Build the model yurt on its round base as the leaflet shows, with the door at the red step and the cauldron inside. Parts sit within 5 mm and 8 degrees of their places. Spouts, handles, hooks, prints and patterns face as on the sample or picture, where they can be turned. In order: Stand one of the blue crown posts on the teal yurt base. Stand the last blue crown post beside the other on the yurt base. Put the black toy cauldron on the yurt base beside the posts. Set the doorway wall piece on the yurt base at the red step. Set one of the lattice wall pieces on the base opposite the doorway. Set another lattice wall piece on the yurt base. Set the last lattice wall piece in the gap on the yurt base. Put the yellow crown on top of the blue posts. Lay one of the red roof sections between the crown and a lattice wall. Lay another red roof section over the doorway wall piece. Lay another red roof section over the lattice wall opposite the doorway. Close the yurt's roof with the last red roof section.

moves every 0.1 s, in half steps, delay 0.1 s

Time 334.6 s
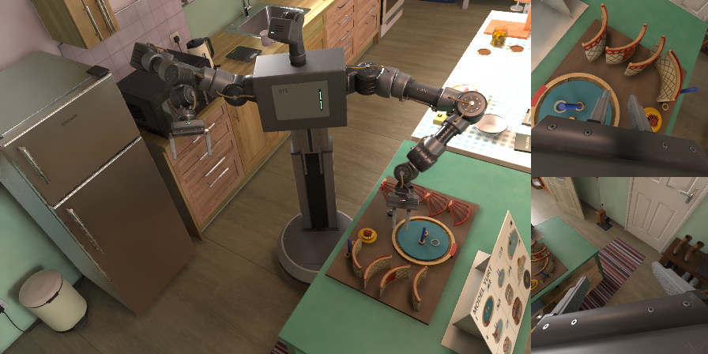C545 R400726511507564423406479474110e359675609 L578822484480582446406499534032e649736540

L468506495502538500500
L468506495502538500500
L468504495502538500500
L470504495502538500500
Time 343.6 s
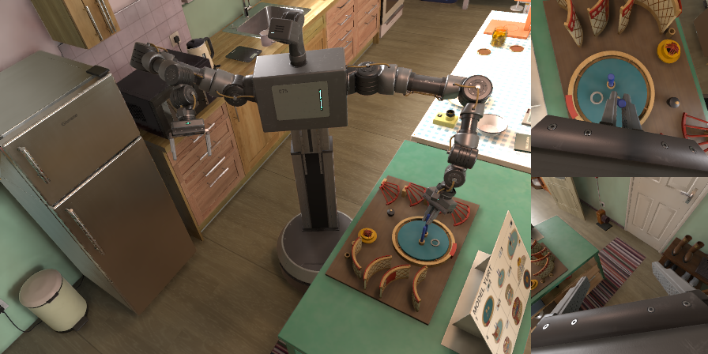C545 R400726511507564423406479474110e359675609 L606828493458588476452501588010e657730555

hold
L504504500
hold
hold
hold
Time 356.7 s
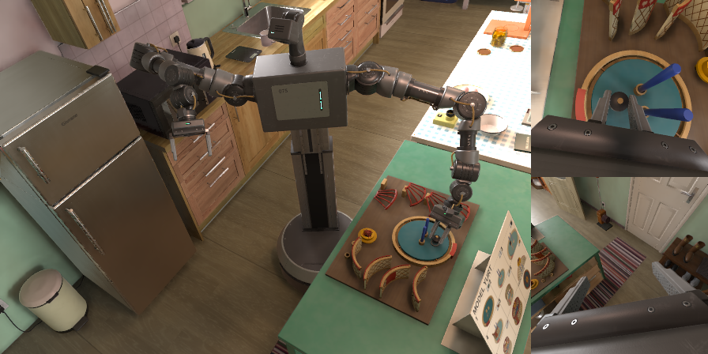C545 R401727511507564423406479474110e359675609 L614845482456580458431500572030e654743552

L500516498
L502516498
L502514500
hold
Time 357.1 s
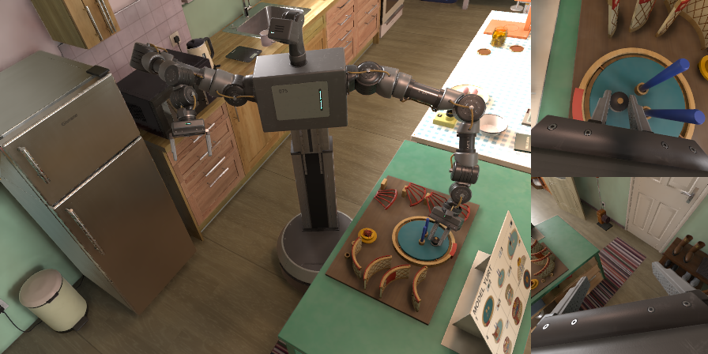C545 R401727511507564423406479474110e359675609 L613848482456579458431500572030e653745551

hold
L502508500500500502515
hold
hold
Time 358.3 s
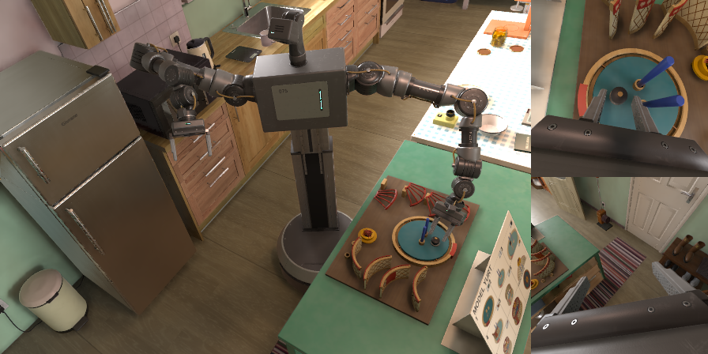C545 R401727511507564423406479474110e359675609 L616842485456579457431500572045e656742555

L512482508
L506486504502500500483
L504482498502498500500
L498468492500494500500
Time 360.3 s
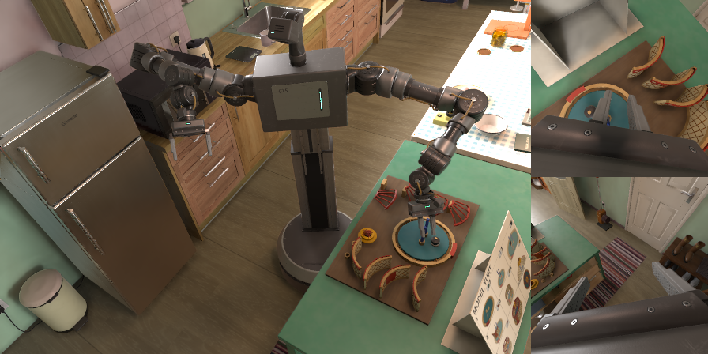C545 R401727511507564423406479474110e359675609 L601820471506583444401499488028e650736542

L479510479504460500500
L477510477504460500500
L477510479504462500500
L475510479504460502500e402496412
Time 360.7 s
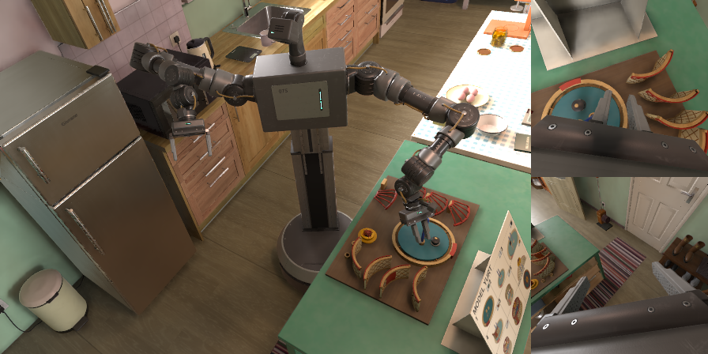C545 R401727511507564423406479474110e359675609 L595821467521584449408500461028e638738527

L477510481502460502500e399484416
L477510481502460502500e397484424
L477508481504460500500e395484430
L475508481504462502500e393480438
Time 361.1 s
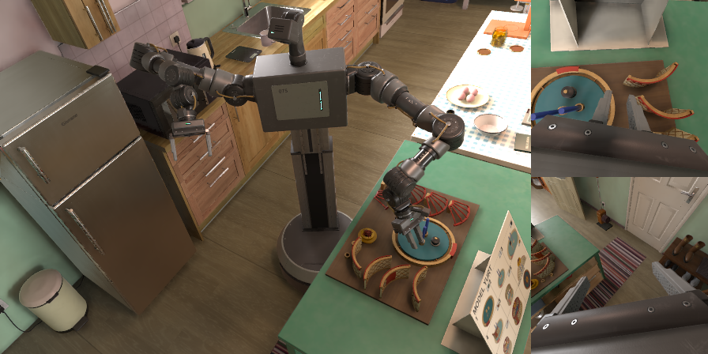C545 R401727511507564423406479474110e359675609 L590822463533585458422499437028e623737513

L475508483502462502500e396482446
L475508483502460502500e396482452
L473508483502460502500e396484458
L473508481502460502500e394490464
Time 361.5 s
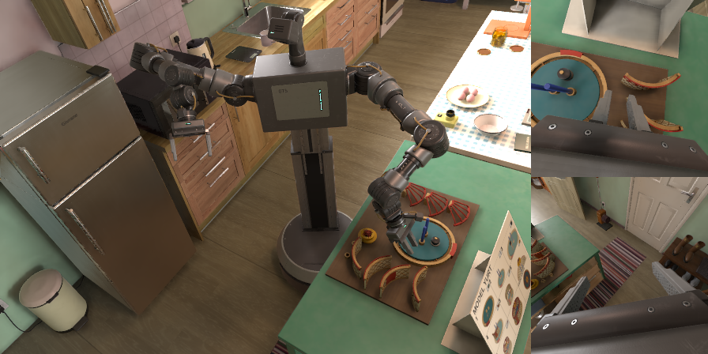C545 R401727511507564423406479474110e359675609 L584823459542586470442500418028e606733504

L473508483502462502500e397490470
L471508483500462502500e399492476
L471508483500462502500e397498480
L471508483502462502500e397500488
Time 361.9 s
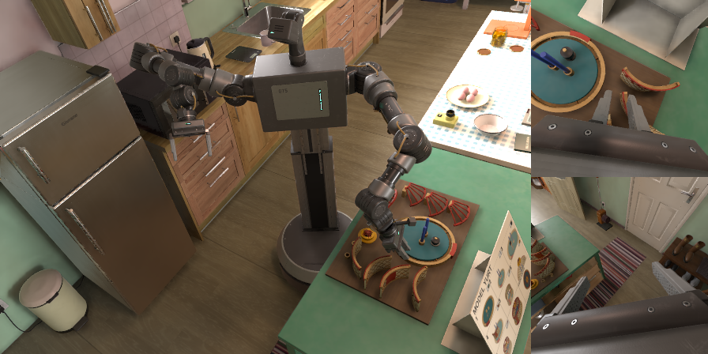C545 R401727511507564423406479474110e359675609 L578824456548586483467500406028e589732499

L473506483502462502500e396508492
L473506483500462502500e394512498
L475508487500466502500e396516502
L479506487500474502500e408520508
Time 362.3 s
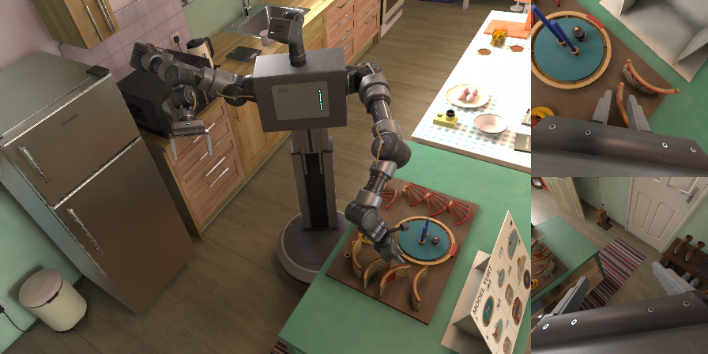C545 R401727511507564423406479474110e359675609 L572825453549587497493501400028e572734497

L486504491500482502500e430518509
Le452512506
L500504500498496500500
L502504500
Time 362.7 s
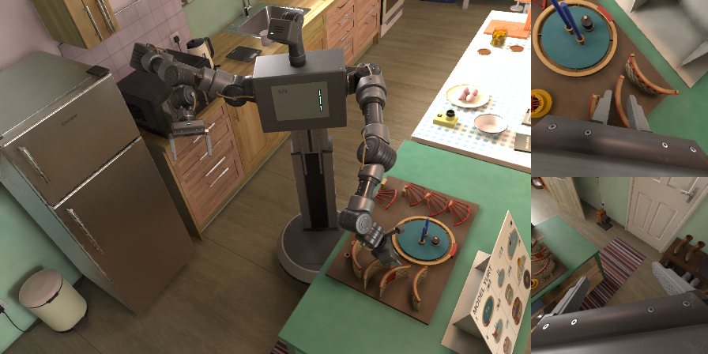C545 R400727511507564423406479474110e359675609 L569825451548588503505501400028e561737497

hold
hold
hold
hold
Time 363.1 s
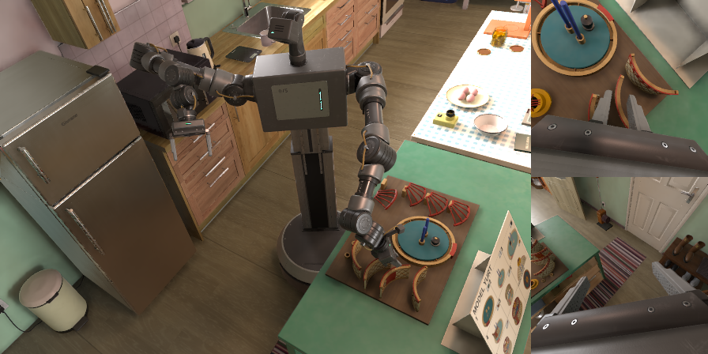C545 R401727511507564423406479474110e359675609 L569825451548588502505500400028e560738498

hold
L504500502
hold
hold
hold
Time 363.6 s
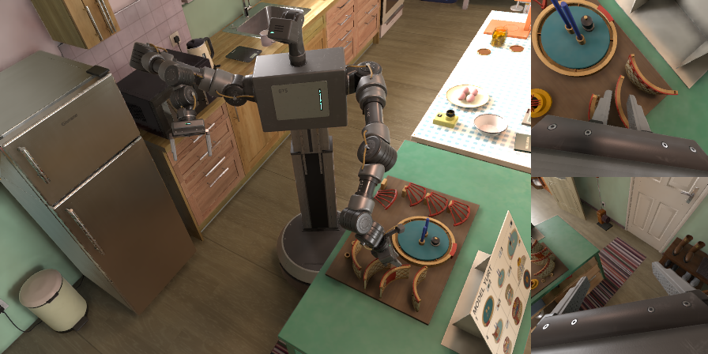C545 R401727511507564423406479474110e359675609 L569825451548588502505500400028e561737498

L504508502
L508514502
L514526501
L518534501
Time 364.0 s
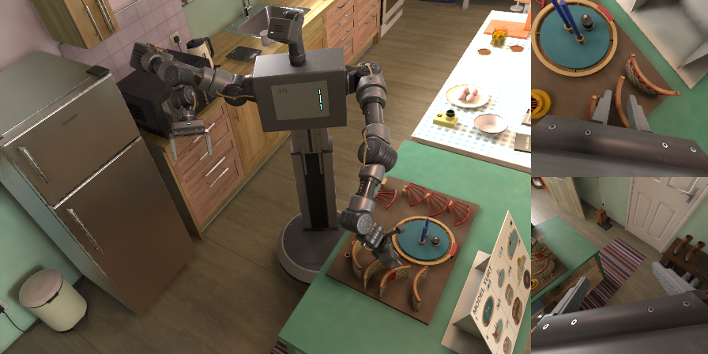C545 R401727511507564423406479474110e359675609 L570826451548588502505500400028e561738498

L520540503502500500500
L520542501
L518540501
L518536501
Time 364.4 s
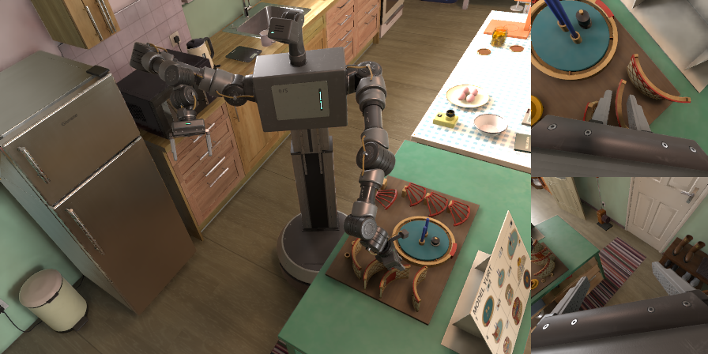C545 R401727511507564423406479474110e359675609 L574834452548587503505501400028e560744499

L516532501
L514528499
L510522500
L506514500
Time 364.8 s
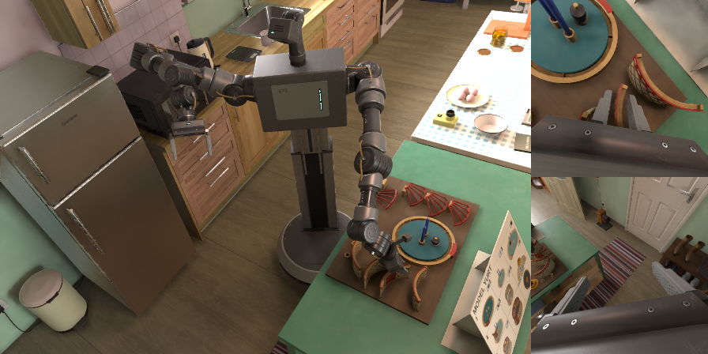C545 R401727511507564423406479474110e359675609 L576840452548587503505501400028e559750501

hold
hold
hold
L504502500498500500472
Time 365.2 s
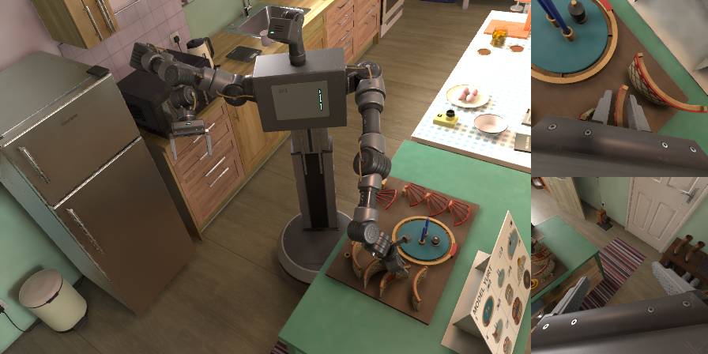C545 R401727511507564423406479474110e359675609 L577841452548587503505501400028e558752501

L504500500
L502494500
L502488502
L506472502500504500500
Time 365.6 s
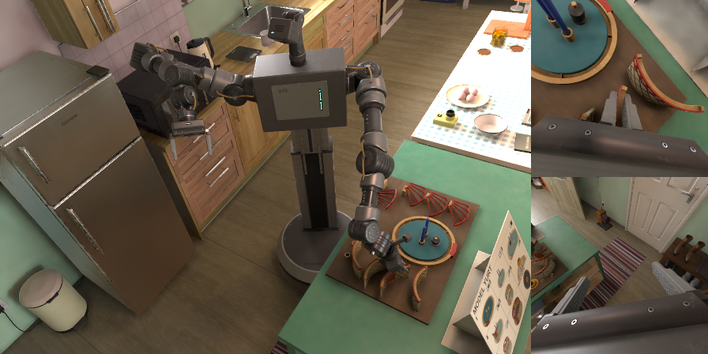C545 R401727511507564423406479474110e359675609 L577840452548587502505500400011e560750501

L510458502500510500500
L514448501500520502500
L520442503500528502500
L524440503500534500500e560414496
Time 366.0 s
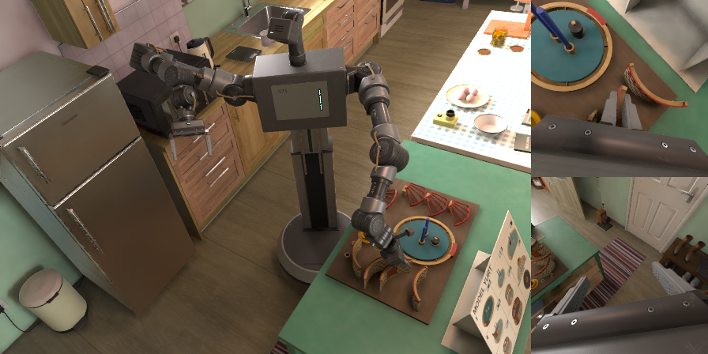C545 R401727511507564423406479474110e359675609 L579830452548588497495499400011e571739498

L524442505500538500500
L524448505502540500500
L524456505502540500500
L524468503500538500500
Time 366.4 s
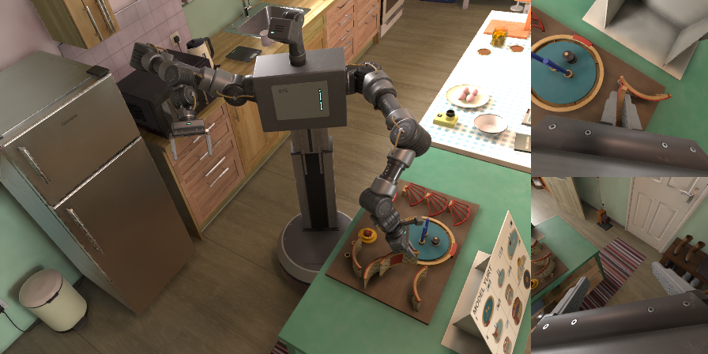C545 R401727511507564423406479474110e359675609 L583818453546587484468500405011e587724498

L524478503500538500500
L524486503500540500500
L524490503500540500500
L522492505500538502500e545488516
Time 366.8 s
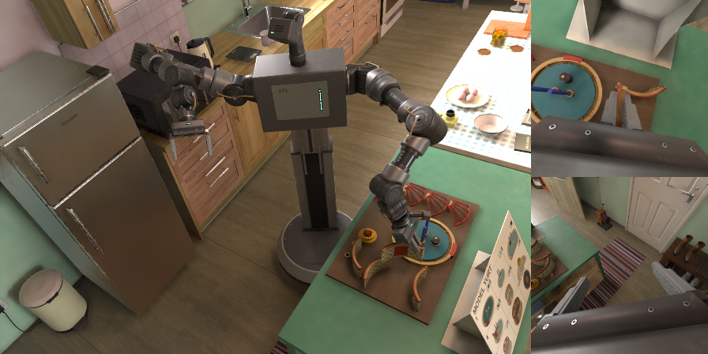C545 R401727511507564423406479474110e359675609 L588813454540587472443500418011e599716501

L522492503500538502500e553494522
L522494503500540500500e557506526
L524494503500540500500e555504528
L522494505500538500500e547494528
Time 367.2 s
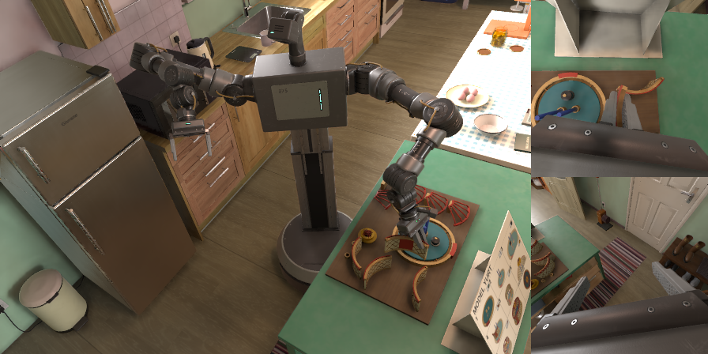C545 R401727511507564423406479474110e359675609 L592811455531587462422500437011e614715507

L522492505500538502500e547498528
L522492505500540500500e551506534
L522492505500540500500
L522494505500540500500
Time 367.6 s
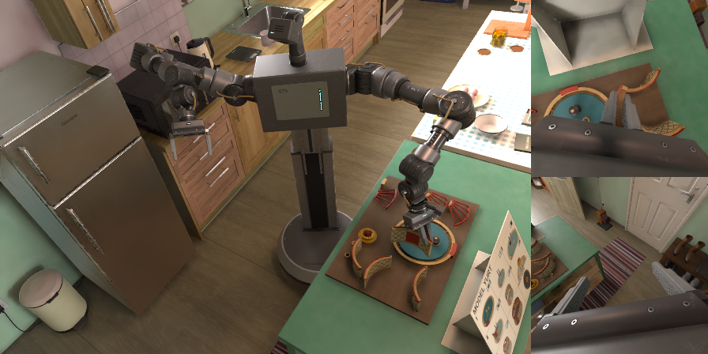C545 R401727511507564423406479474110e359675609 L596808456519587455408500460011e628717516

L522494505500540502500
L522494507500540502500
L520492507500540500500
L520492507500540500500
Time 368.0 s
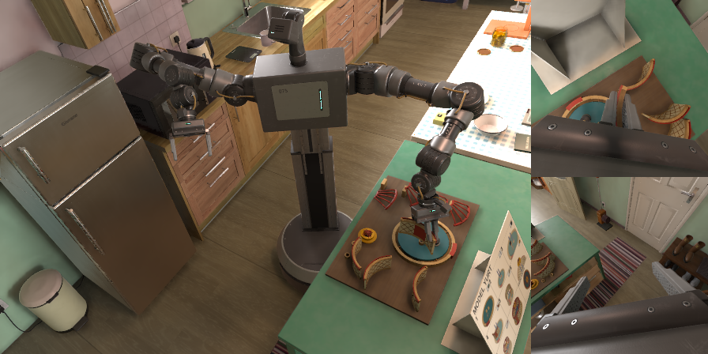C545 R401727511507564423406479474110e359675609 L600806458506587451401500487011e639717526

L520494507500540500500
L522496507500540500500
L522498509502540500500
L520500509502540500500
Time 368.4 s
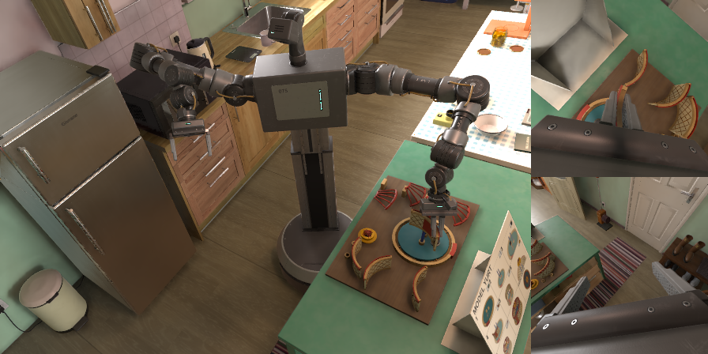C545 R401727511507564423406479474110e359675609 L604804459492587451401500516011e647718536

L520502509500540500500
L522504509500538500500
L522504507500538502500
L520512509500540502500
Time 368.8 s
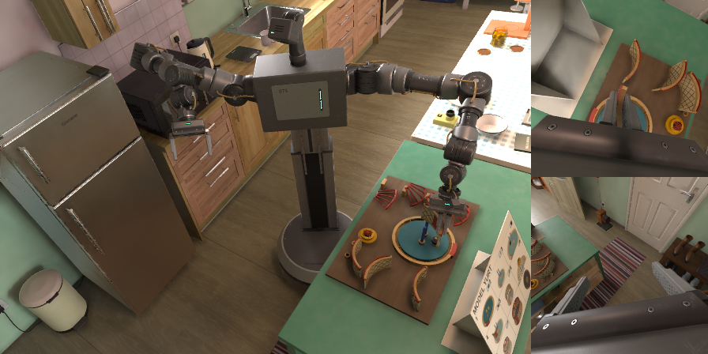C545 R401727511507564423406479474110e359675609 L608804462480587456409500542011e651719542

L520524509500540500500
L522546509500538500500
L522568509500538500500
L522588509500538500500e485536477
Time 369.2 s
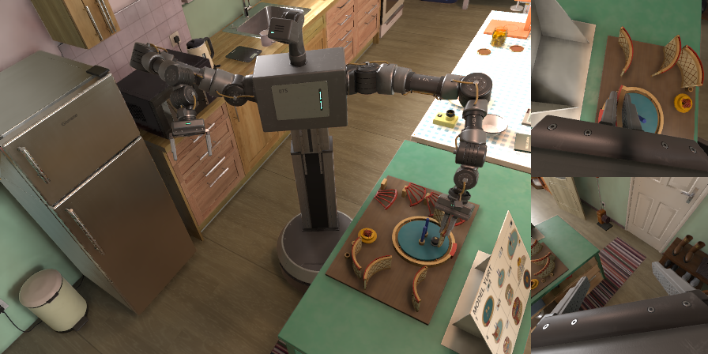C545 R401727511507564423406479474110e359675609 L611810464468587463425500566011e652721543

L522598509500538500500e481546471
L520596509500534500500
L516580505500528500500
L512556504500518500500
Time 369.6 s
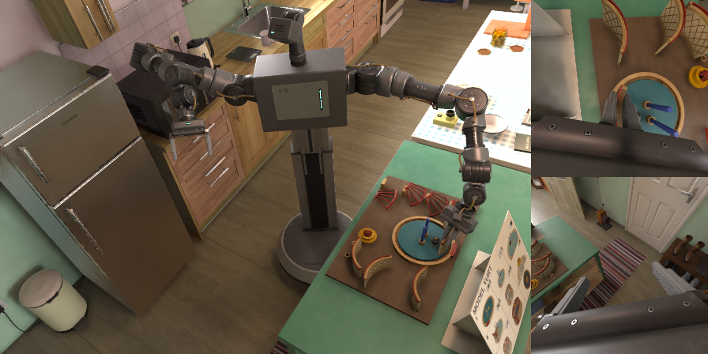C545 R401727511507564423406479474110e359675609 L615828466459587473444500583011e648730538

L508532502500508500500
L504518500
L504510500500502500500
hold
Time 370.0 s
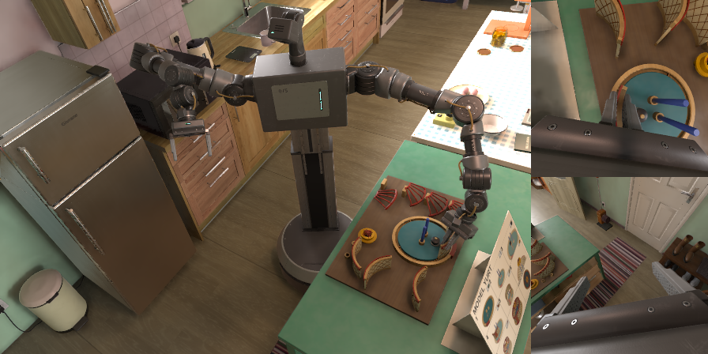C545 R401727511507564423406479474110e359675609 L616834467458587475450500586011e645735535

L504504498500500500500
hold
hold
hold
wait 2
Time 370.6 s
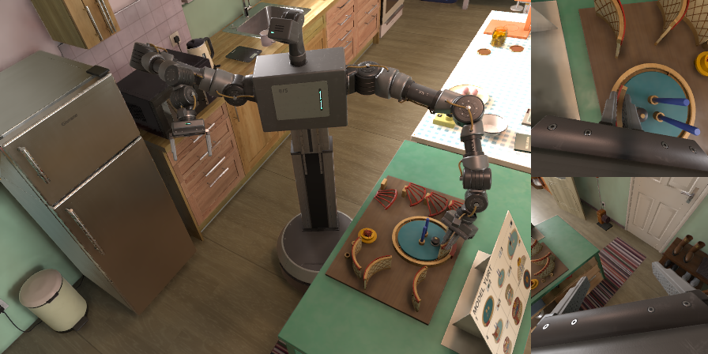C545 R401727511507564423406479474110e359675609 L616834467458587475450500587011e645735535

L504506496
hold
L502506496
hold
hold
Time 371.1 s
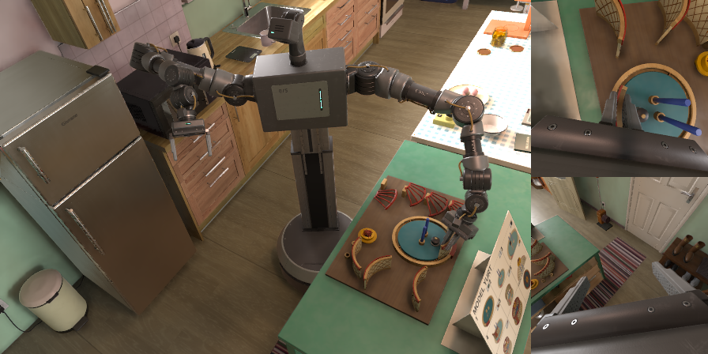C545 R401727511507564423406479474110e359675609 L616834466458587475450500587011e645735534

hold
L502508498500502500500
L502510498500504500500
L502514498502504500500
L500514496
L502516496
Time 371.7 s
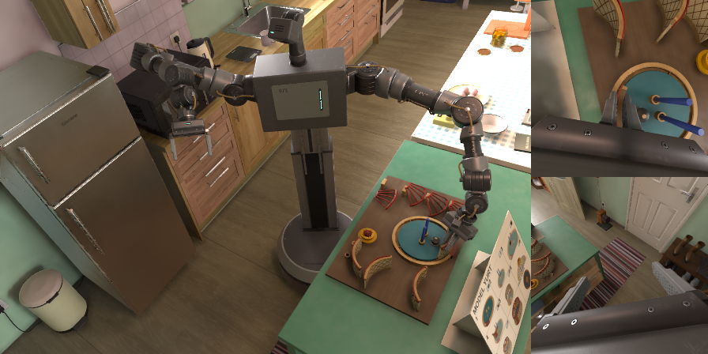C545 R401727511507564423406479474110e359675609 L616835467457587476452500588011e644735533

L502514498
L502514500
L502516500
L504514498
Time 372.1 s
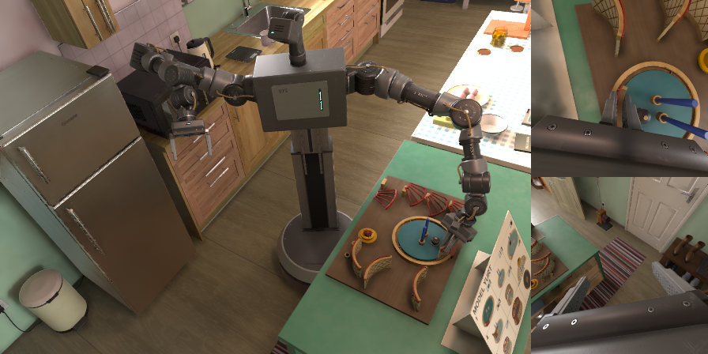C545 R401727511507564423406479474110e359675609 L616837466457587477452500588011e643737533

hold
hold
hold
hold
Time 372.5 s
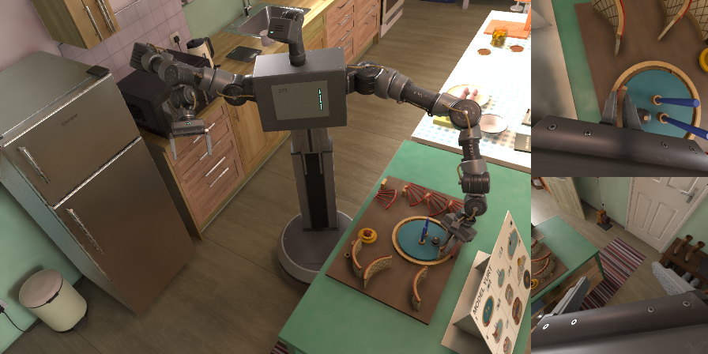C545 R400727511507564423406479474110e359675609 L616838467457587477452500588011e643737533

L504508498
L504506498500500500518
hold
hold
L502504498
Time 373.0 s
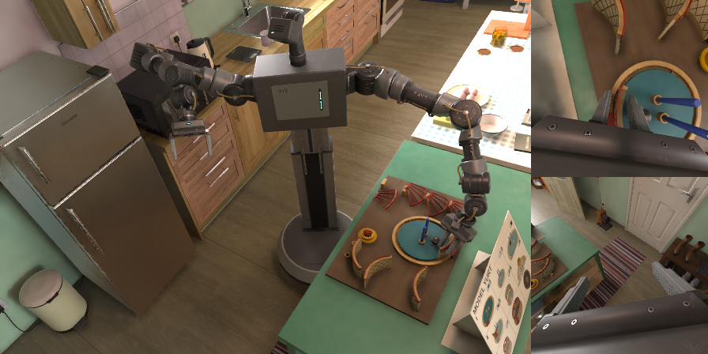C545 R401727511507564423406479474110e359675609 L616838467457587477452500588029e643737533

L502502498
L504498498
L508492500
L512482504
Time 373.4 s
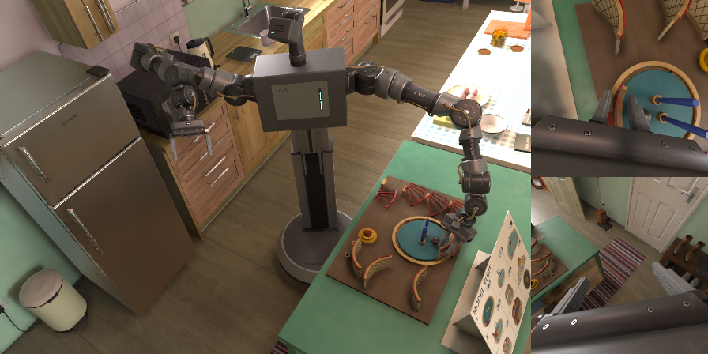C545 R401727511507564423406479474110e359675609 L616837467457587477452500588029e644737533

L516472507
L518466507
L518468507
L514476503500500500500
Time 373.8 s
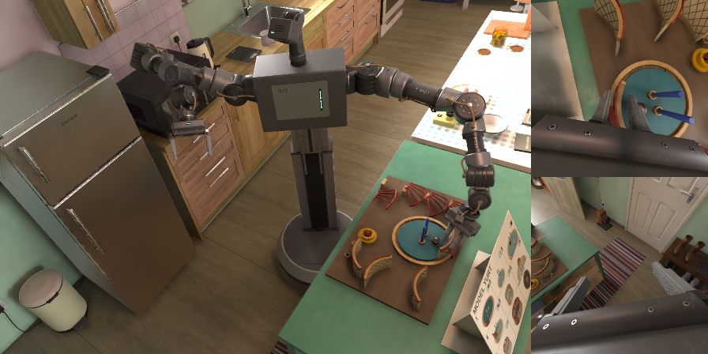C545 R401727511507564423406479474110e359675609 L619830468458587476452500588029e647733536

L508486502
L498496494500496502500
L487500486498492504500
L471502475496484506500
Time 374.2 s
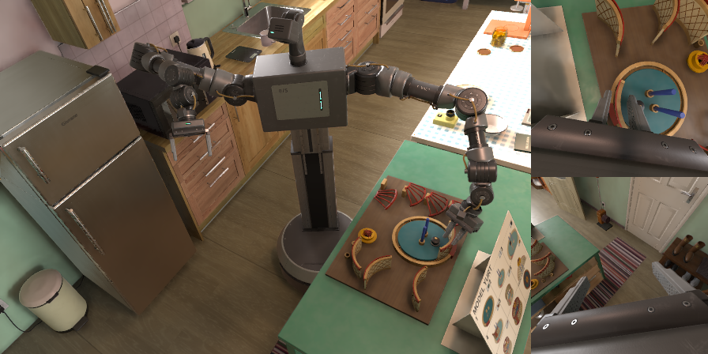C545 R401727511507564423406479474110e359675609 L619827468458587475450500587029e648730538

L457502466494476508500
L444502456492470510500
L438502452490466512500
L436504451490466512500
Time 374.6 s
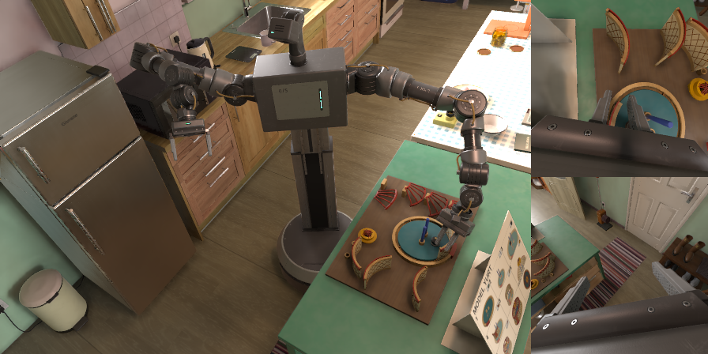C545 R401727511507564423406479474110e359675609 L609826461458583464436500577029e648733538

L436504451488464510500
L438504450486464511500
L438504450486466511500
L442504454488468508500
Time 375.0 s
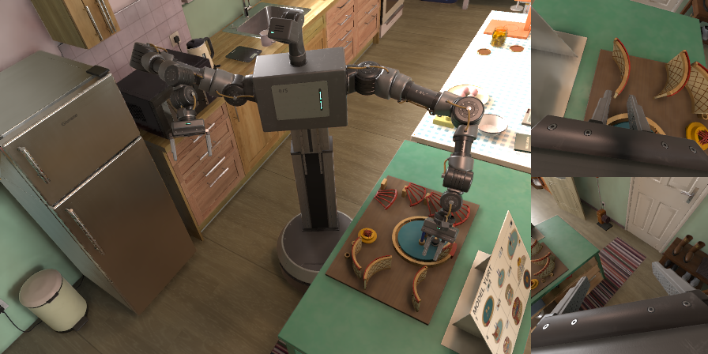C545 R401727511507564423406479474110e359675609 L596827451463577448419500558029e645737535

L450506460490472506500
L467504471492480504500
L479504483494488502500
L492504492
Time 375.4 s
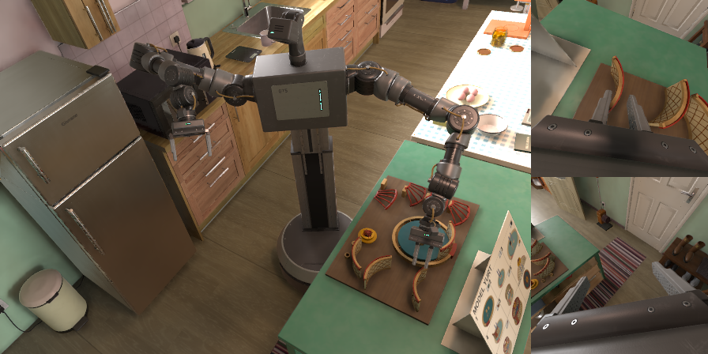C545 R400727511507564423406479474110e359675609 L587826444470572437410500543029e641742531

L500506496498498500500
hold
L502504498
hold
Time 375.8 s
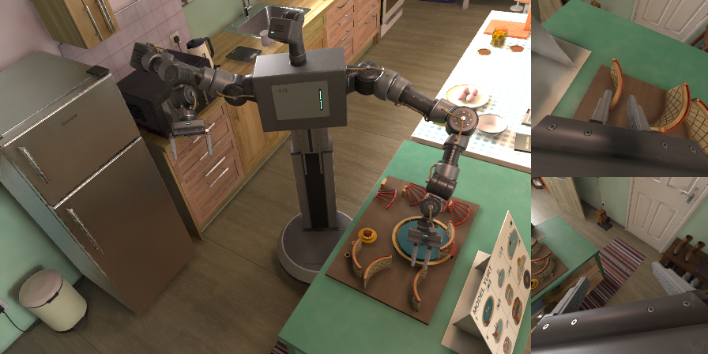C545 R401727511507564423406479474110e359675609 L586827444471571435409501542029e640743530

hold
hold
hold
L502508496
L500514492
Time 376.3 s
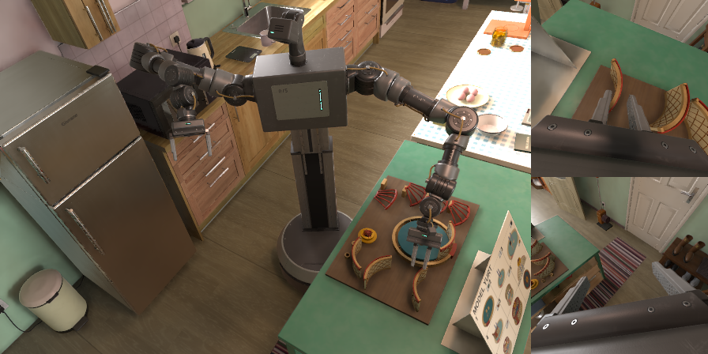C545 R401727511507564423406479474110e359675609 L586827444471571435409501542029e640743530

L495524484502498502500
L491532478
L489536472
L489538472
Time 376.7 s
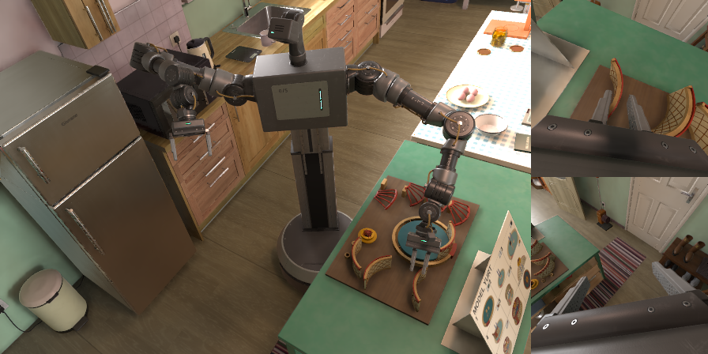C545 R401727511507564423406479474110e359675609 L584831440471571436409500541029e637745528

L489536474
L491532478
L495528480
L495524482
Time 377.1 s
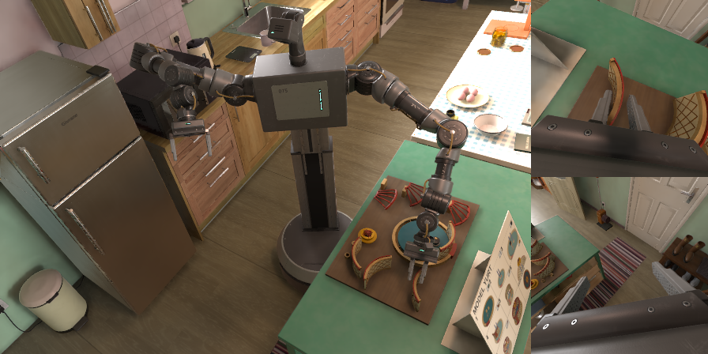C545 R401727511507564423406479474110e359675609 L582837436471571436409500541029e631750524

L496520488
L500514492
hold
hold
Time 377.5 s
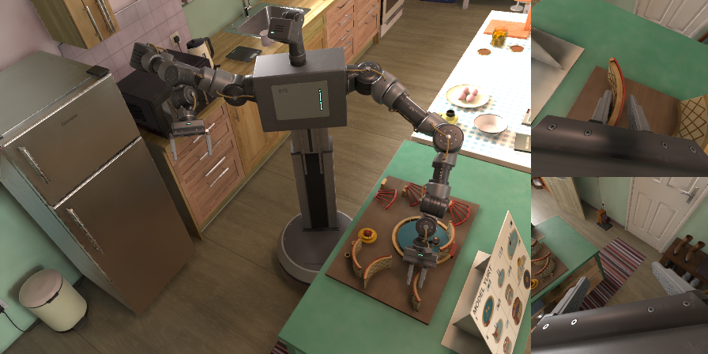C545 R401727511507564423406479474110e359675609 L581840433471571436409500541029e627753522

hold
L502504498500500500472
hold
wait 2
L502504500
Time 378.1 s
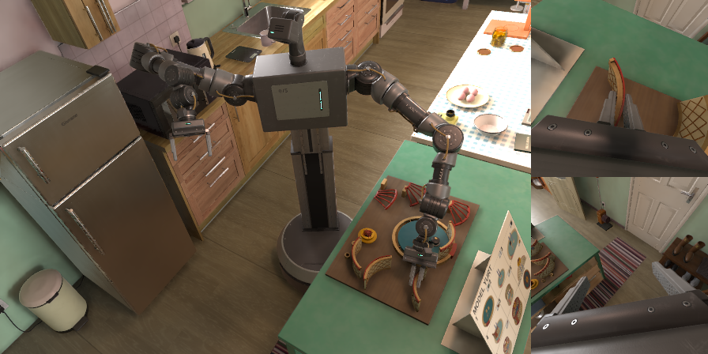C545 R401727511507564423406479474110e359675609 L581840433471571436409500541012e627753522

hold
L502500500
L502492498
L502480504
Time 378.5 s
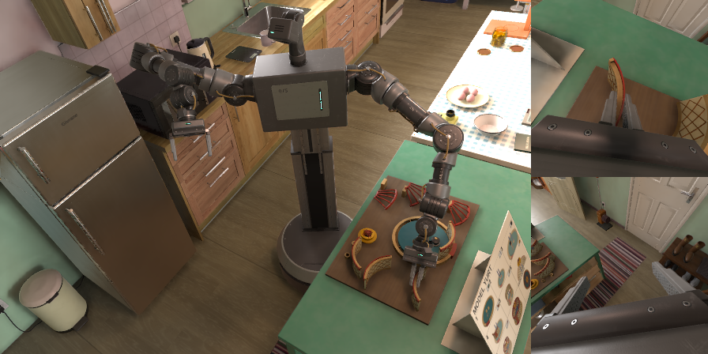C545 R401727511507564423406479474110e359675609 L581840434471571436409500541011e627753522

L503470518
L504464540500502502500
L505460566500504502500
L506466588500506500500
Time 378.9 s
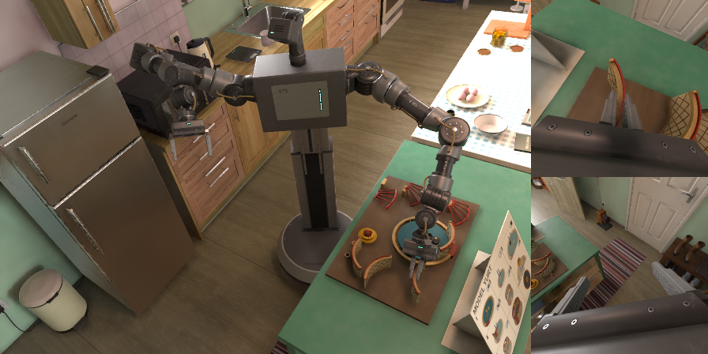C545 R401727511507564423406479474110e359675609 L581833439471571436409500542011e632749524

L504474602500506500500
L502482608500506502500
L502488612500506502500e546478554
L502494612500506500500
